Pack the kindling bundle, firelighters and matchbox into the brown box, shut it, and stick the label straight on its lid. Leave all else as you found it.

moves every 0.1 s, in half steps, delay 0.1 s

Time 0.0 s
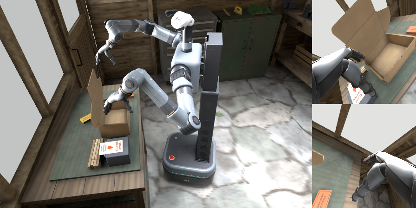C538 R405657570500600500402500522096t517487622i529606624m506607625r482607621e476627639 L441669459500600501597500478096t517513622i529394623m506393625r482393621e527682441

hold
R500496500 L500496500
R500486500e500486500 L500486500e500486500
R500472500e500472500 L500472500e502472501
R502460501e500460500 L502458501e500460500
R502450501e501456498 L502450501e496456499
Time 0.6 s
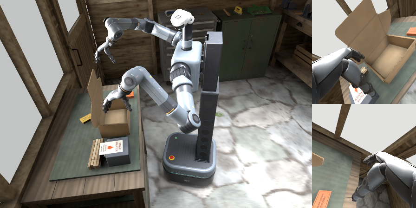C538 R405653569500600500402500522096t517487622i529606624m506607625r482607621e476623639 L441665459500600501597500478096t517513622i529394623m506393625r482393621e526679441

R499446502e501454498 L500448500e494452498
R500454500e500456500 L500454500e498456499
R500458500e500456500 L500456500e500456500
R500458500e500456500 L499458502e502456501
R500456500e500456500 L499458502e500456500
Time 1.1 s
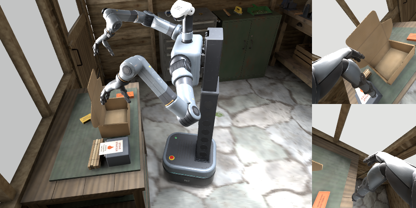C538 R405639570500600500402500522096t517487622i529606624m506607625r482607621e476611639 L441651458500600501597500478096t517513622i529394623m506393625r482393621e526666441

R502454501e500456500 L502456501e500456500
R500458500e500458500 L502458501e500458500
R500462500e499460502 L500462500e502460501
R500458500e500458500 L500458500e500458500
R499458502e500458500 L500458500e500458500
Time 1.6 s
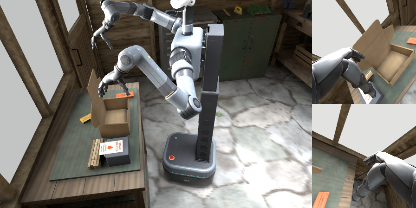C538 R405628569500600500402500522096t517487622i529606624m506607625r482607621e476600639 L441640459500600501597500478096t517513622i529394623m506393625r482393621e526655441

R499466502e499462502 L500466500e504462501
R502482501e499474504 L500480500e506474502
hold
hold
hold
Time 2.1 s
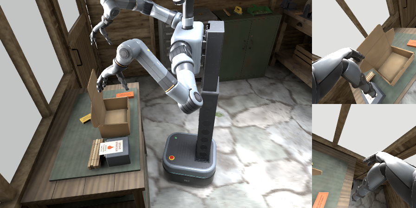C538 R405622570500600500402500522096t517487622i529606624m506607625r482607621e476592639 L441634459500600501597500477096t517513622i529394623m506393625r482393621e527647441

hold
hold
B501500502
R500498500 B503500511
B506500526
L501500498 B509500543
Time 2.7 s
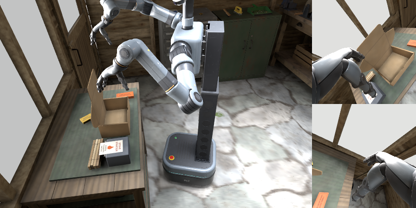C538 R405622569500600500402500521096t517487622i529606623m506607625r482607621e474592639 L441634458500600501598500478096t517513622i529394623m506393625r482393621e527647441

R498500493 B512501556
B515501565
L501500496 B517501570
R500500500 L501500498 B517501572
B516501571
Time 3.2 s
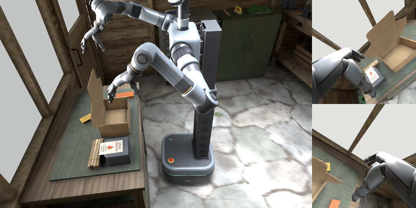C538 R399622539500600500400500500096t517487622i529606623m506607625r482607621e453592622 L458634438500600501600500499096t517513622i529394623m506393625r482393621e546647440

B515501566
B513501558
B511501547
B508501534
R498498506 L499498504 B505500518
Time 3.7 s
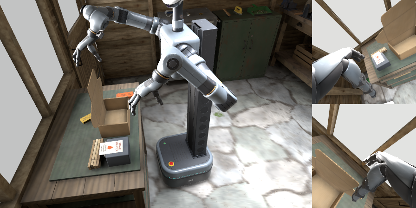C538 R401622505500600500403500477096t517487622i529606623m506607625r482607621e434592599 L482634421500600501597500522096t517513622i529394623m506393625r482393621e567647443

L496498505
hold
R501500504 L499498504
hold
hold
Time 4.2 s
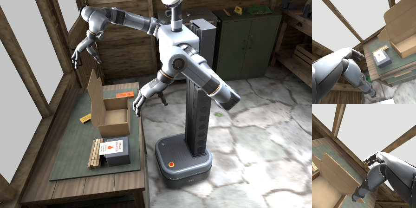C538 R401622501500600500403500474096t517487622i529606624m506607625r482607621e431592596 L485634420500600501597500526096t517513622i529394623m506393625r482393621e569647444

hold
hold
hold
hold
Lm500505500r500501500
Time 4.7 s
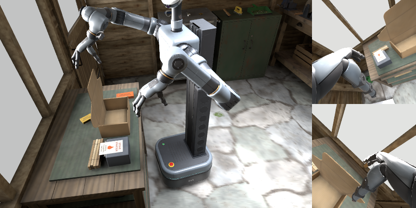C538 R401622501500600500403500474096t517487622i529606623m506607625r482607621e431592596 L485634420500600501597500525096t517513622i529394623m506393625r482393621e569647444

Lm500529496r502518501
Lm500553478r504547491
Li500501500m500551461r505561462
Lm500530457r503543447
hold
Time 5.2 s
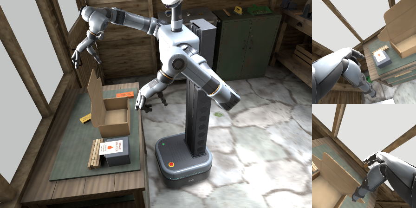C538 R401622501500600500403500474096t517487622i529606624m506607625r482607621e431592596 L485634420500600501597500526073t517513622i529395624m506451594r487453596e569647444

hold
Lr500500495
hold
Rm500495500r500499500
Rm500471496r502482501
Rm500447478r504452490
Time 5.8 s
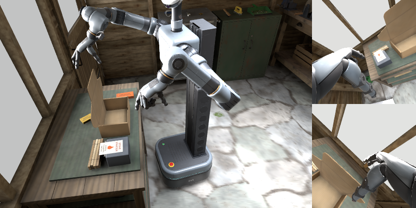C538 R402622501500600500403500474096t517487622i529606623m506606625r482607621e431592596 L485634420500600501597500526071t517513622i529395624m506456575r487460567e569647444

Ri500499500m500449461r505439462
Rm500470457r503458451
Rr501484464
Rr500498482
Rm500499497r500500492
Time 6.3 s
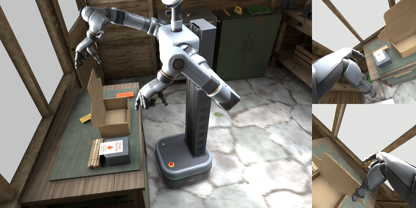C538 R402622501500600500403500474071t517487622i529605624m506545578r487541575e431592596 L485634420500600501597500526071t517513622i529395624m506456575r487460567e569647444

R499500502498500499500t500502501i499494502r500500495 L498502499502500501500t500498501i499506502
R499506512488502490500t500505501i499493501 L478512488515506504500t500493502i499510502
R497514526475506479500t500504501 L456526473529512506500t500489502
R491520539462512465500t500504501i500498500 L429542464541518503500t500492501
R489524549456518457500t500503501 L410554458544522498500t500498500i500499499
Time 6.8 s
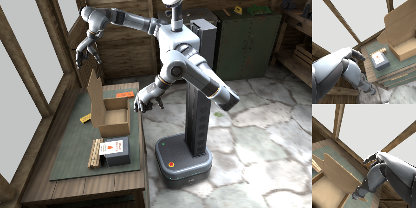C538 R402623503507599491403505476063t517491623i528598625m506544575r487540567e429595601 L480637417498599512598500521060t517506624i528404626m506456575r487460567e566646442

R486524550456522457500 L405560461534518489500t500493501i500507501m500500498r500500499
R487522548456524457500 L410564465522514479500t500499500i500500499m500500499r500500499
R490520543458524455500 L420562466514510481500t500494501i500506501
R491518541462524456500 L426560467510504488500t500486500i499514500m500500497r500500497
R491518539464526457500 L428564468508498494500t500502499i500498500m500500501r500500501e419496486
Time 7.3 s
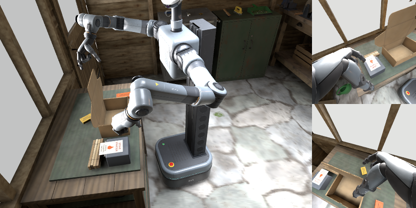C538 R400628514538578449408536487060t517494624i528598625m506544575r487540567e427612624 L457653408514591540599484503051t517500624i528408625m506456574r487460566e547631432

R491520541463528454500 L422574468510494501500e413536492
R490522543458532449500 L412584472514490510500r500500502e415558501
R488520544458534449500 L406586478513486514500e419556509
R488518544459534447500 L407590485509484513500
R491516541459534447500 L406586495501486511500
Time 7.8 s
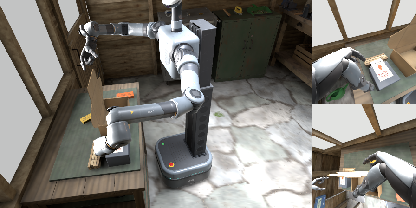C538 R397632524543533416429570491060t517494624i528598625m506544575r487540567e433628642 L435673401509585551599485507054t517501623i528406625m506456575r487460567e524638431

R492516537459534445500 L408586502496486507500
R491514533461534446500 L417578506489490501500
R492512529461532446500 L429570509485494496500
R495512526459532445500 L443556509485496496500
R496510524461532446500 L460540510487500496500
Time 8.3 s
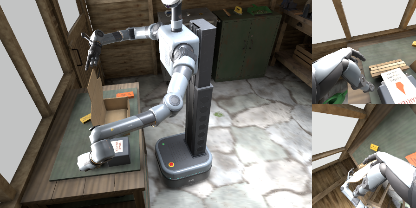C538 R393634533517482403467592477060t517494624i528598625m506544575r487540567e445643655 L412695401502587549598488516054t517501623i528406625m506456575r487460567e503646437

R499506520460530443500 L479522507490500499500
R500504515460528443500 L493508502
R501504511460526443500 L501502498498500499500
R500502506460526441500
R499504504460524441500
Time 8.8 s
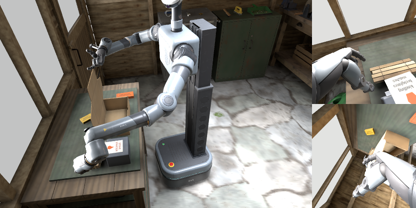C538 R391635539472451417507585448060t517494624i528598625m506544575r487540567e455654660 L406700402504590542598488518054t517501623i528406625m506456575r487460567e498647439

R502504501461522439500
R507502498463520438500
R510502494463518438500
R513504491466516437500
R516510486471514434500
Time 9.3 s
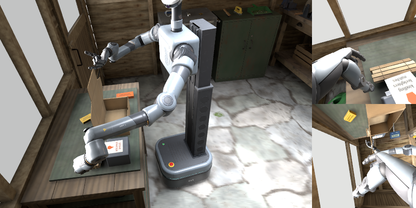C538 R390635540429457445533548419060t517494624i528598625m506544575r487540567e459658660 L406700402504591542598488517054t517501623i528406625m506456575r487460567e498647439

R519516483476512431500
R521520483479510432500
R515514492489506458500
R507506498
R502502501501500498500 L499498502
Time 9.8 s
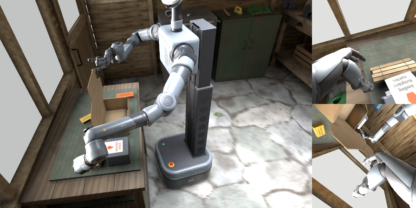C538 R394640537409494459541508409060t517494624i528598625m506544575r487540567e455650661 L406700402504591542598488517054t517501623i528406625m506456575r487460567e498647439

L499498502
hold
R500498500
hold
R500498500
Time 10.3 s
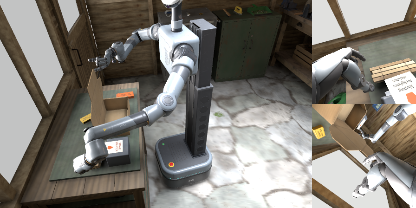C538 R394641537409495459541508409060t517494624i528598625m506544575r487540567e454649662 L406700402504591542598488517054t517501623i528406625m506456575r487460567e498647439

R499496502
hold
hold
hold
R517522492496502470500
R535546487494506438500
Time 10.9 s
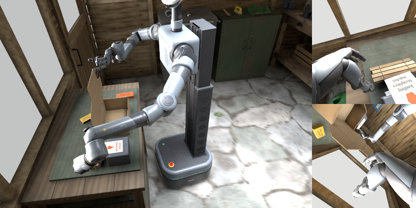C538 R394640537409495459541508409060t517494624i528598625m506544575r487540567e454648662 L406700402504591542598488517054t517501623i528406625m506456575r487460567e498647439

R545564488498506425500
R547578494502506424500
R548590505508506425500
R550596514512506427500
R550600522516508428500
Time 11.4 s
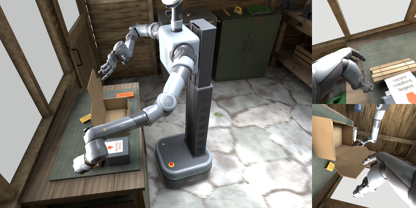C538 R406661535422552464533484407060t517494624i528598625m506544575r487540567e450637662 L406700402504591542598488517054t517501623i528406625m506456575r487460567e498647439

R550600528517508430500
R548598536519510433500
R547596542521512433500
R541586547521512439500
R533570545519512447500
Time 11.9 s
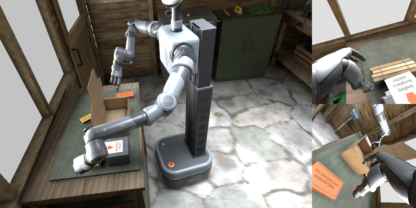C538 R420689544469593482514486402060t517494624i528598625m506544575r487540567e449628662 L406700402504591542598488517054t517501623i528406625m506456575r487460567e498647439

R527554537516512459500
R522536527512508470500
R512518516507504483500
hold
hold
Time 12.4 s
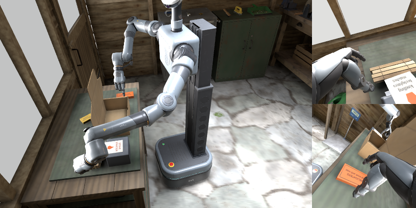C538 R428703553500600496502496400060t517494624i528598625m506544575r487540567e448626661 L406700402504591542598488517054t517501623i528406625m506456575r487460567e498647439

R500500500
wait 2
R500502500
hold
R500502500
hold
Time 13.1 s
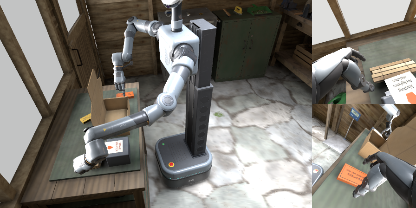C538 R428703554501600496502496400060t517494624i528598625m506544575r487540567e448626661 L406700402504591542598488517054t517501623i528406625m506456575r487460567e498647439

hold
hold
L500518515500502500500t500494500i500503500
L501536527500504500500
L500544529500504500500t500495500i500503500
L499540525t500495500i500503500
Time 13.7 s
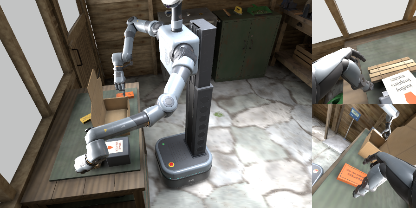C538 R428703554501600496502496400060t517494624i528598625m506544575r487540567e448627661 L406704405505591542598488516049t517497623i528408625m506456575r487460567e500650439

L501532519500502500500t500495500i500503500
L501520513t500495500i500503500
L500510506t500496500i500503500
Lt500496500i500504500
hold
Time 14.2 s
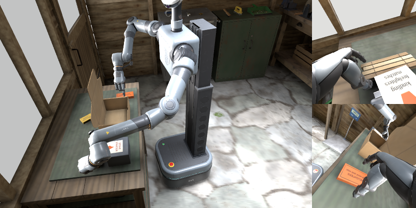C538 R428703554501600496502496400060t517494624i528598625m506544575r487540567e448626661 L406711409505591542598488515040t517491623i527413625m506456575r487460567e501654440

Lt500497500i500504500
Li500504500
Li500504500
Lt500498500i500504500
Lt500499500i500502500
Lt500494500i500506499m500500498r500500498
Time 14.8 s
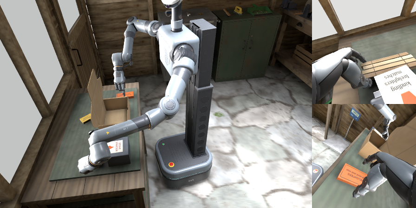C538 R428703554501600496502496400060t517494624i528598625m506544575r487540567e448626661 L406711409505591542598488515034t517487624i527419625m506456575r487460567e501654440

Lt500489499i499511499m500500497r500500497
L498500499t500488499i499512499m500500497r500500497
L487498496494500500500t501486498i499513498m500500497r500500497
L475496493485500500500i499514498m500500497r500500497
L463496492480500499500m500500497r500500497
L459496491477500500500m500500497r500500497
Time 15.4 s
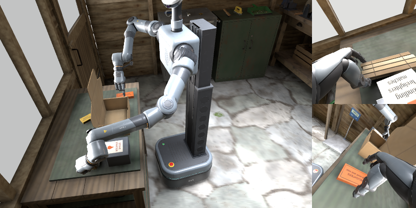C538 R428703553501600496502496400060t517494624i528598625m506544575r487540567e448626661 L403711408505593536598489515031t515486623i527420625m506456570r487460562e499653441

L465496492479500500500
L472498494484500500500t504486499m500500497r500499497
L485498496
Lm500500497
Lr500499499
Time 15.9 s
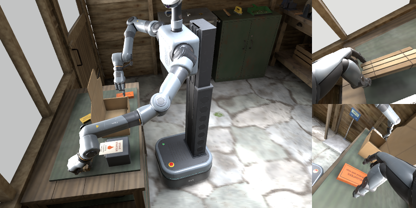C538 R428703554501600496502496400060t517494624i528598625m506544575r487540567e448626661 L395711406506597523598490516031t516486624i527420625m506456566r487459558e492651444

hold
Lt502489499i499510499m500499499
Lt501496500i500503500m500499500
Lt500501500i500499500m500500501r500501500
Lt500501500i500499500
Lt500502500i500499500
Lt500502500i500498500
Lt500506500i500495500m500501501r500500502
Lt501508500i501493500m500501505r500501505
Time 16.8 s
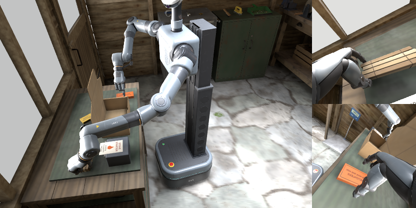C538 R428703554501600496502496400060t517494624i528598625m506544575r487540567e448626661 L395711406506597523598490517036t516489624i527418625m506455565r487459557e492651444

Li501495500m500500506r500501505
Li500498500m500500506r500501506
Lt500501500m500500505r500500505
L501498504
L500500508m500500502
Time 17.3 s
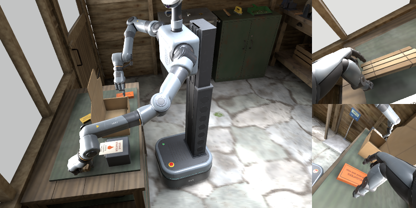C538 R428703554501600496502496400060t517494624i528598625m506544575r487540567e448626661 L395711406506597523598490517046t517496624i527411625m506456573r487460565e492651444

L500500521501500504500r500500501
L503502536502502507500
L505502551502504509500e550518485
L501500563503504511500
L502502559504502509500
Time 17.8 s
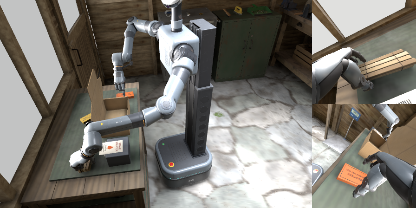C538 R428703554501600496502496400060t517494624i528598625m506544575r487540567e448626661 L396711414502597524599494515046t517496624i527411625m506456575r487460567e500655442

L501502548504502507500
L501500527503502505500
L500500508
hold
hold
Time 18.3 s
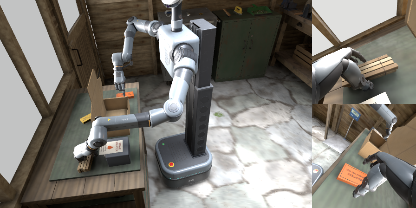C538 R428703554501600496502496400060t517494624i528598625m506544575r487540567e448626661 L396711424496597526599500514046t517496624i527411625m506456575r487460567e507658441

L500500500500498500500t500499500i500501500
Lt500496500i500504500
L499500502500496500500
L498500501t500497500i500504500
Lt500497500i500504500
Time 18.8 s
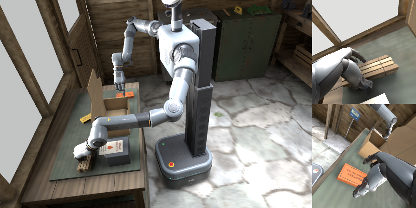C538 R428703554501600496502496400060t517494624i528598625m506544575r487540567e448626661 L396711424496597526599500516041t517493624i527415625m506456575r487460567e507658441

Li500504500
Lt500498500i500504500
Lt500498500i500504500
Lt500497500i500500499
Li500499500
Lt500501500i500501500
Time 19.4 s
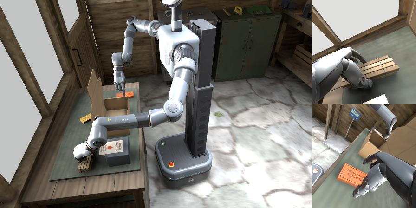C538 R428703554501600496502496400060t517494624i528598625m506544575r487540567e448626661 L395711424496597526599500516035t517489624i527420625m506456575r487460567e507658441

Lt500497500i500506500r500500499
L500496500t500492500i499512499m500500497r500500497
L500476500t501487499i499514498
L502454499i499512498m500500497r500500497
L510446486t502485499i499513498m500500497r500500497
L520446472502500499500m500500497r500500497
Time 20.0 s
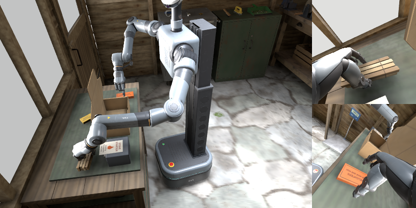C538 R428703553501600496502496400060t517494624i528598625m506544575r487540567e448626661 L395706424496597526599500516033t516489624i526423625m506456572r487460563e508657440

L539442450504498499500m500500497r500500497
L558438441m500500497r500500497
L577436453502498499500
L586438480502498499500t502486498m500500497r500499498
L582450525500496500500e597464481
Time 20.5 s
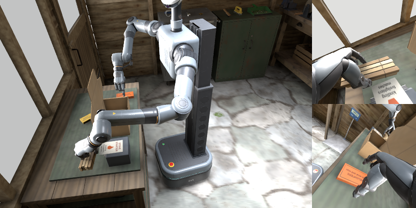C538 R428703553501600496502496400060t517494624i528598625m506544575r487540567e448626661 L408691412496596528598499518032t516488624i526423625m506456567r487460559e518649434

L574460564e603456487
L558474599501498498500t503486499m500499498r500499499e590462496
R499500504 L542484619501496498500e568474502
L527494626e548488505
R500500500 L519498628500498500500e526498505
